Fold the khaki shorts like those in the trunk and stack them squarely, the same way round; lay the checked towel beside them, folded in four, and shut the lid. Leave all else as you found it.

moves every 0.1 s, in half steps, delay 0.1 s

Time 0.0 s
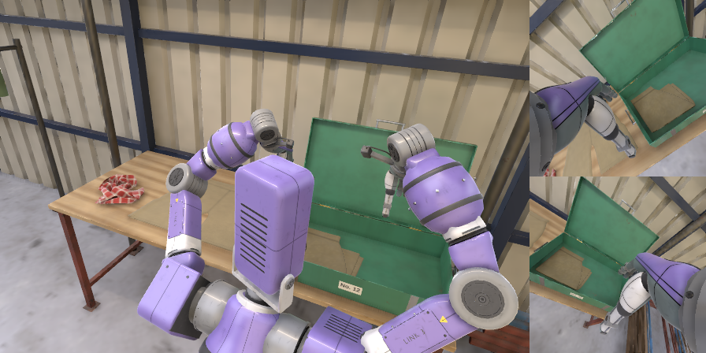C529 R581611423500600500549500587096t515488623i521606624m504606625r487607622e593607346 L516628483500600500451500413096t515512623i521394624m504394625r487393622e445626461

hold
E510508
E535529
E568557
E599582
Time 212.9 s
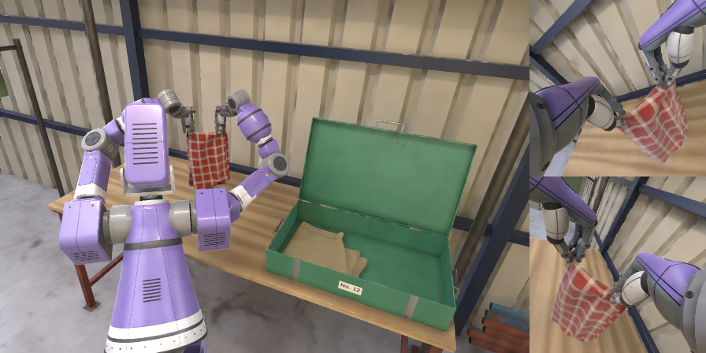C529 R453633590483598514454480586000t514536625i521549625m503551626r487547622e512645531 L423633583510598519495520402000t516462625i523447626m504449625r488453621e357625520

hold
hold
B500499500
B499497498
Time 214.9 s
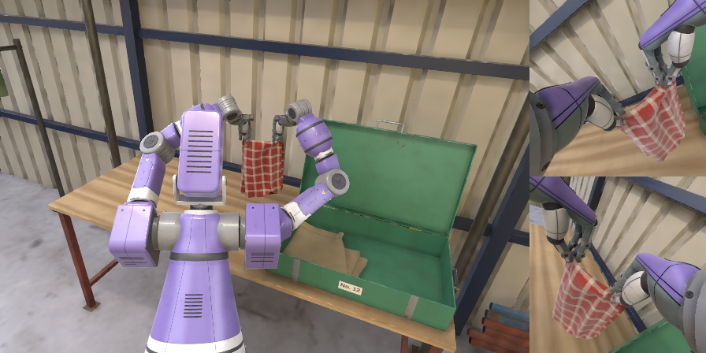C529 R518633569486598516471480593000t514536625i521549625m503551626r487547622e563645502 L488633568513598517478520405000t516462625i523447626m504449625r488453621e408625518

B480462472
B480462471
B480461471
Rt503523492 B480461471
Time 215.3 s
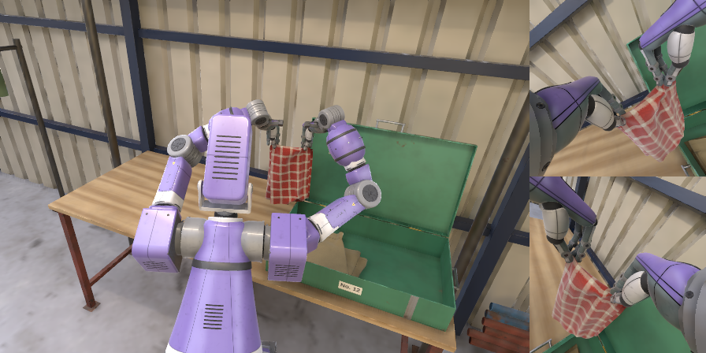C529 R547633555487598518479480596000t514536625i521549625m503551626r487547622e586645484 L517633557514598516469520407000t517462625i523447626m504449625r488453621e433625514

B480461471
B480461471
B480461471
B480461471
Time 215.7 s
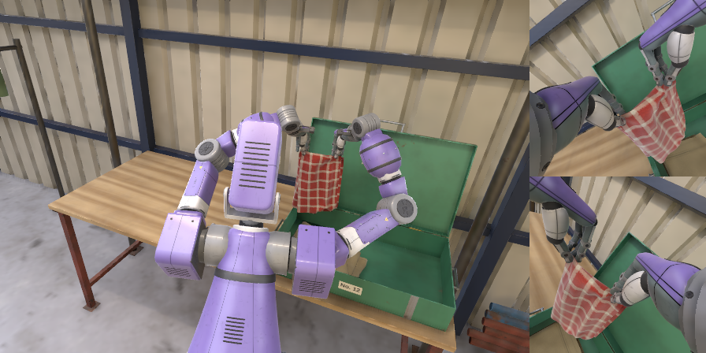C529 R575633538489598519487480597000t514537625i521549625m503551626r487547622e607645464 L545633543516598515461520410000t517462625i523447626m504449625r488453621e457625508

B481462471
B481463472
B482464473
B482465475
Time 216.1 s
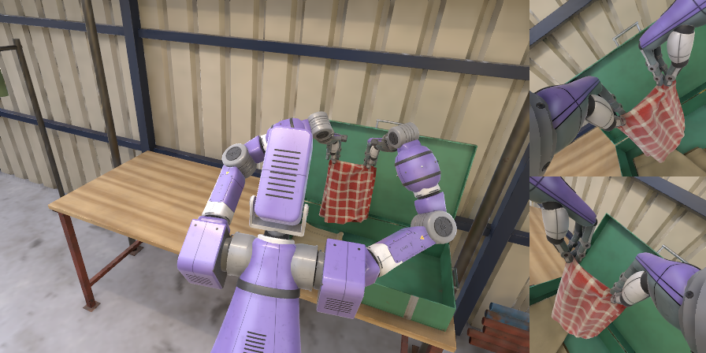C529 R601633520490598520495480598000t514537625i521549625m503551626r487547622e627645443 L572633526517598513454520414000t517462625i523447626m504449625r488453621e481625499

B483466475
B484468476
B485470477
B486472479
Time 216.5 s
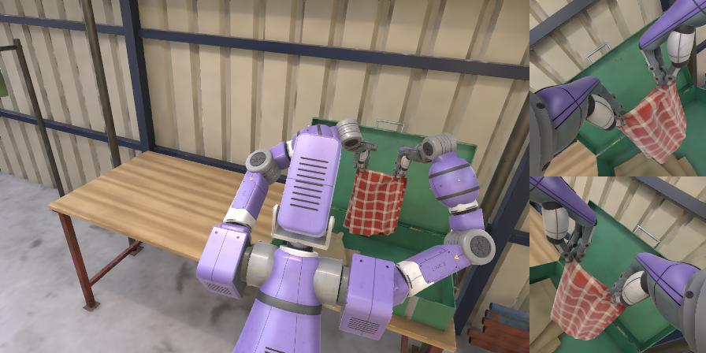C529 R624633500492598520504480598000t513537625i521549625m503551626r487547622e646645418 L596633509518598512447520418000t517462625i523447626m504449625r488453621e506625488

B487474481
B488476482
B489478484
B490480485
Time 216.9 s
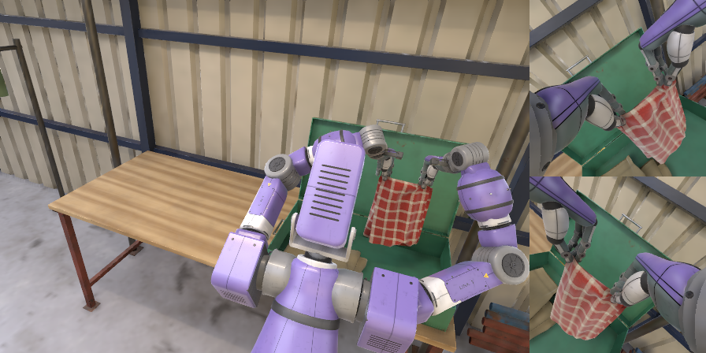C529 R637633487493598521508480598000t513537625i521549625m503551626r487547622e653645407 L609633498518598511443520420000t517462625i523447626m504449625r488453621e517625482

B491482487
B493485489
B494488492
B496491493
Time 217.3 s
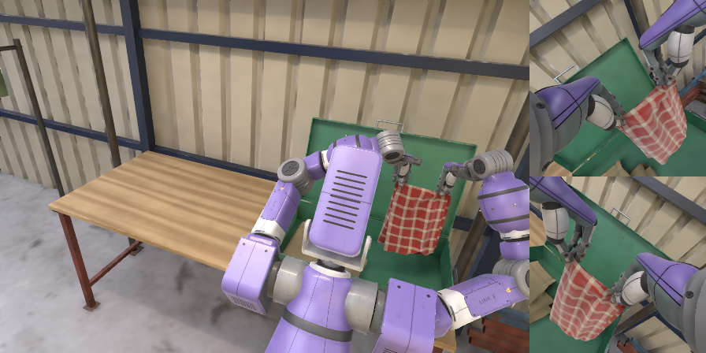C529 R647633477494598521512480597000t513537625i521549625m503551626r487547622e660645395 L619633488519598510440520423000t517462625i523447626m504449625r488453621e527625476

B497494495
B498496497
hold
hold
